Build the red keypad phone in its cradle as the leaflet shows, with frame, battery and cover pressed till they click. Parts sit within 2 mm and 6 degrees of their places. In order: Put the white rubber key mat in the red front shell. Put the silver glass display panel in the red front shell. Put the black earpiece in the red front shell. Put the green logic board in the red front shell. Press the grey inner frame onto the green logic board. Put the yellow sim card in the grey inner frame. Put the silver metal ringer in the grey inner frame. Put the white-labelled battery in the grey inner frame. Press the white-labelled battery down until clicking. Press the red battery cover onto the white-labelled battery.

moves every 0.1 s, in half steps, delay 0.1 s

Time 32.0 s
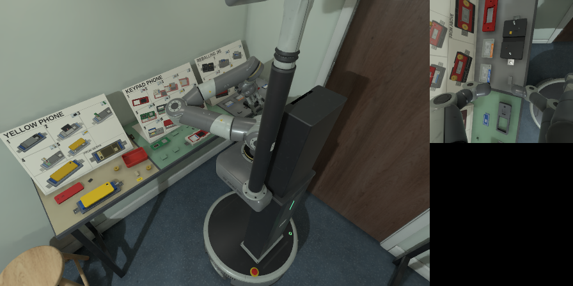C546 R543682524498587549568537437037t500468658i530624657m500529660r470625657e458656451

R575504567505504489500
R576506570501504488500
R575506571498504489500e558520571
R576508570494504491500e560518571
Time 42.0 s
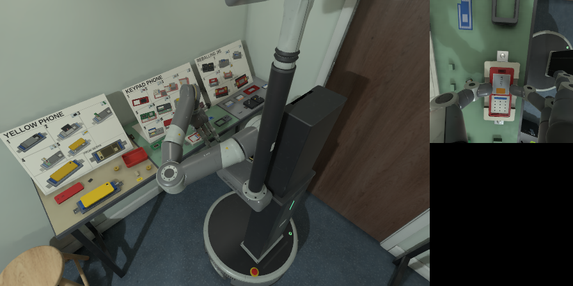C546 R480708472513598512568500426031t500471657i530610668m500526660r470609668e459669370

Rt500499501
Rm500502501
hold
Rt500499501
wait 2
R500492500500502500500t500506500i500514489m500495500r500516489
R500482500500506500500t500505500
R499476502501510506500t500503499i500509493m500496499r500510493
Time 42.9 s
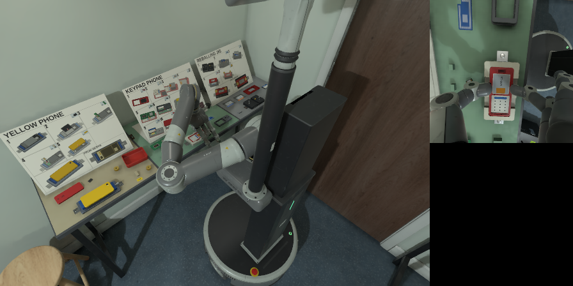C546 R480707472513598512567500426031t500472658i530613666m500526660r470613666e459669370

R499474502502516508500t500504498i500496504m500493497r500497502
R499474504499522512500t500505500i500502498m500495500r500501499
R497476508499528516500t500503500
R493480510500530517500t500503501m500497502e490462518
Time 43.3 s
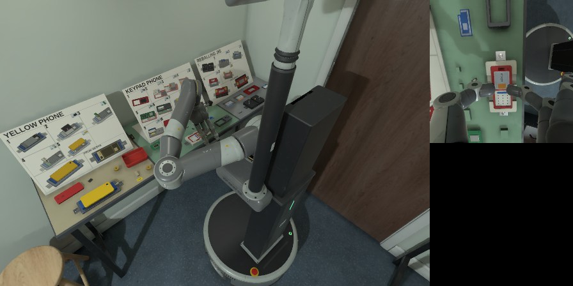C546 R479702472508599511557504418018t500477657i530621660m500518658r470618663e457661372

R492484512500530517500t500503501
R491486513499530516500t500504500
R490488515497530515500t500501499i500505496m500497499r500502498
R487492515496530512500t500503498i500502498m500493497r500499501
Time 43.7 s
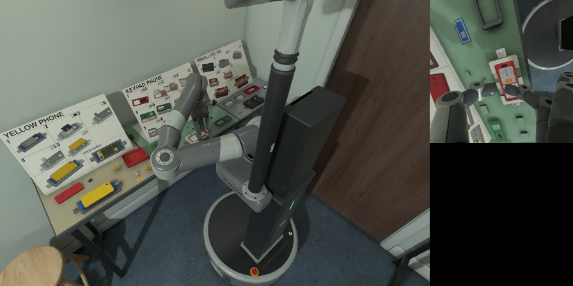C546 R477698474497600509536510407012t500480658i530620661m500516660r470623659e455652375

R484494516498532510500t500500499i500505496m500498499r500502498
R485496519497534508500t500501501i500505496m500502501r500503497
R485498519497534505500t500501501i500505496e496482517
R485502519496534502500r500504496e496488517
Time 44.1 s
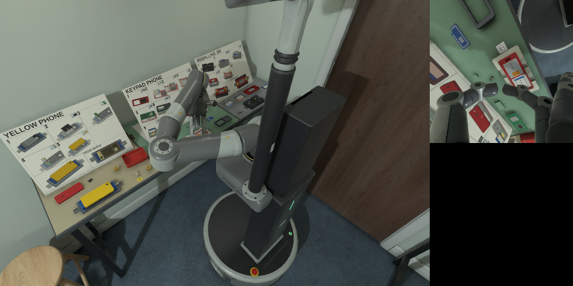C546 R474696478491599508510509401008t500482657i530622660m500513659r470622660e454644379

R483504517494534501500e496486517
R484506516493532500500i500501499
R486506517491532499500
R487510515488532499500
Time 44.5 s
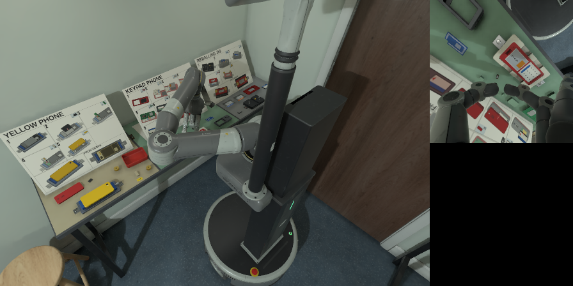C546 R470697482492600506484504401009t500483658i530623658m500515660r470622660e453640383

R491514513488532496500
R493518510488530496500
R493520507491526496500
R497520505492522497500e496502517
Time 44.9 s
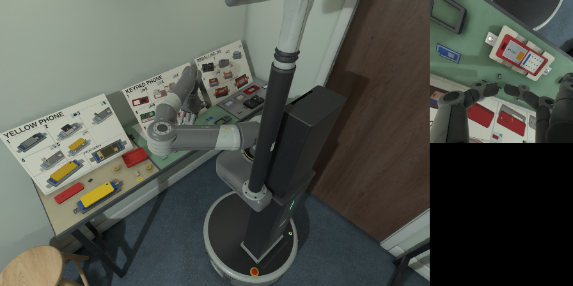C546 R468700485495600498460496409009t500483658i530623658m500515660r470622660e452635389

R499520502496516499500
R501520503498510499500
R500518500
R500510500500502500500
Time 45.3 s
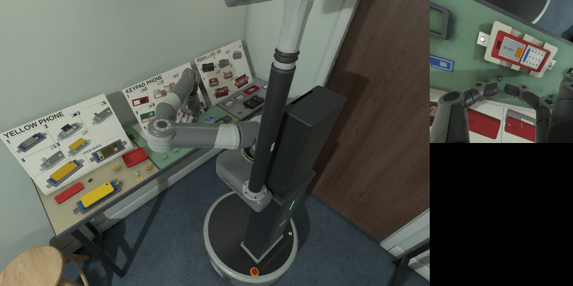C546 R468705485497600494448493415009t500483658i530623658m500515660r470622660e452636392

R500502500
hold
hold
hold
R500510500
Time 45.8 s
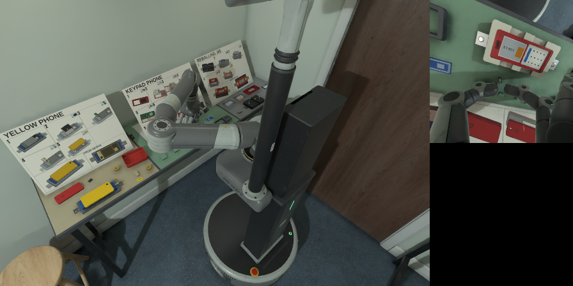C546 R467706485497600494447493415009t500483658i530623658m500515660r470622660e452636392

R500518500
R499518502
R502516501
R502512501
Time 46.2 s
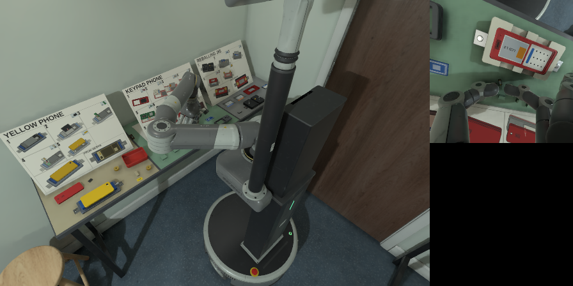C546 R467709486497600494447493415009t500483658i530623658m500515660r470622660e451637392

R500508500
R500504500
hold
Rt500504500m500496500r500503497
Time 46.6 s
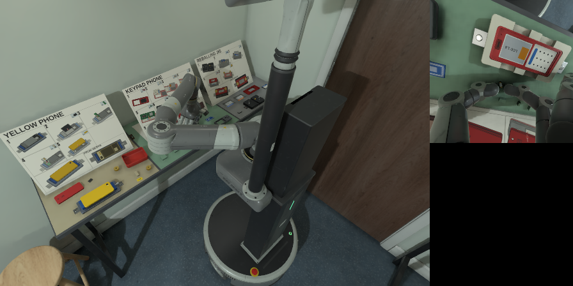C546 R467711486497600494447493415009t500483658i530623658m500515660r470622660e451638393

Rt500505500m500495500
Rt500505500m500495500
Rt500504500m500495500
Rt500504500m500496500
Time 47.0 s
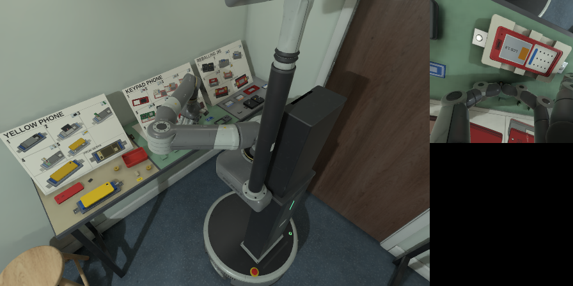C546 R467711486497600494447493415000t500487658i530623658m500510660r470621660e451638393

Rt500500499i500501499m500498498r500503497
Rt500501498i500499501m500495496r500501499
Ri500494505r500497503
Rt500503498i500492506m500495497r500495504
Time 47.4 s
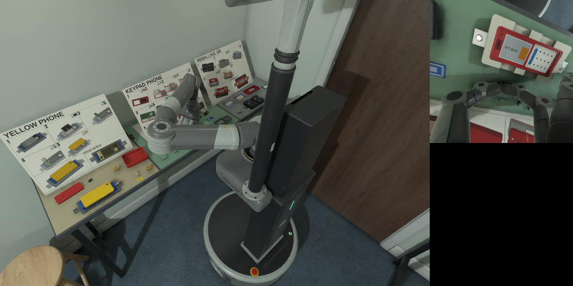C546 R467711486497600494447493415000t500487658i530622659m500509660r470620661e451638393

Ri500492506m500495498r500494504
R500490500i500492506r500495504
R501480498i500492505r500494504
R505466496503504499500i500493505r500494504e504488488
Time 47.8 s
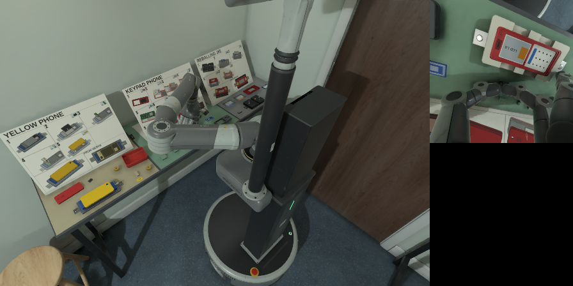C546 R467710486496600494447493415000t500487658i530612667m500509660r470613666e451638393

R511458495507510500500r500497502e506490477
R526458487512514501500i500496502r500496502e509496462
R543462476512518501500i500499500e511500456
R557476471502520504500i500499500r500497502e505492475
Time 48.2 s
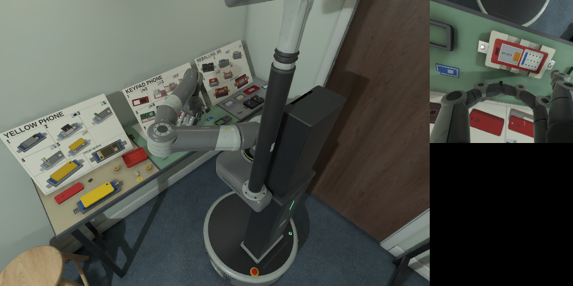C546 R472701483496600501440499420000t500487658i530605672m500509660r470607670e453636388

R561492472492520504500i500497501r500496502
R547506481485516507500
R530514489483512507500i500496502
R516518494484510506500r500497501
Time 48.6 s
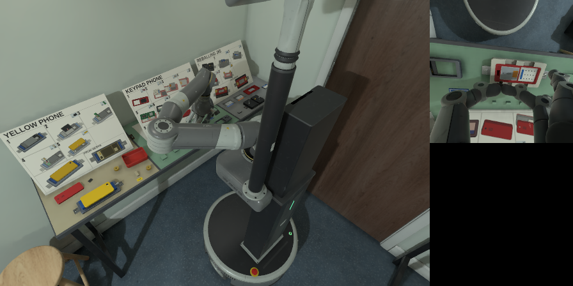C546 R483700478491599496430491429000t500487658i530602673m500509660r470602673e454631387

R509520497488508504500
R504520501492504502500
R502518501496502502500
R500510500
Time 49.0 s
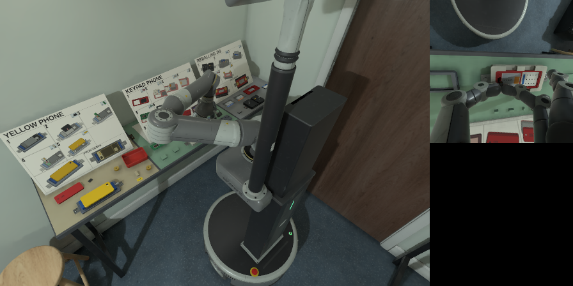C546 R485704477488599489427483434000t500487658i530600674m500509660r470599674e453628395

R501502498500500500500
hold
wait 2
R500500500
hold
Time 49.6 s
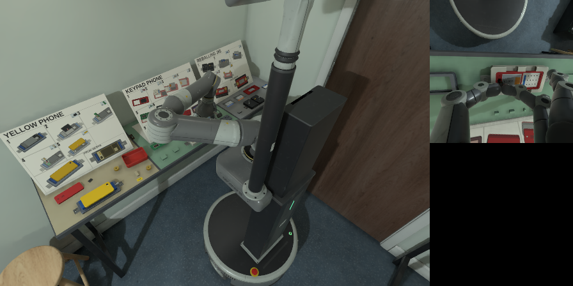C546 R485705477487598488427483434000t500487658i530600674m500509660r470599674e453628396

hold
R499500502
R499502502
R499508502
R502512501
R502512501
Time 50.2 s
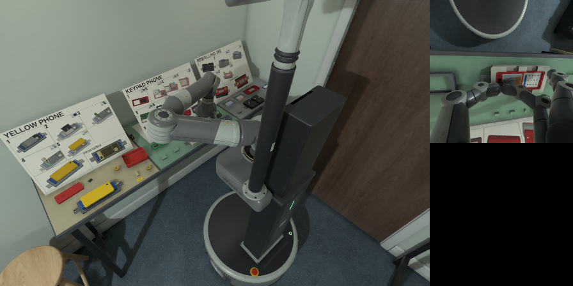C546 R484706478487599488427483434000t500487658i530600674m500509660r470599674e453628396

R500508500m500496498
R500504500t500501499m500499499
Rt500499500m500501500
Rt500497501m500502500
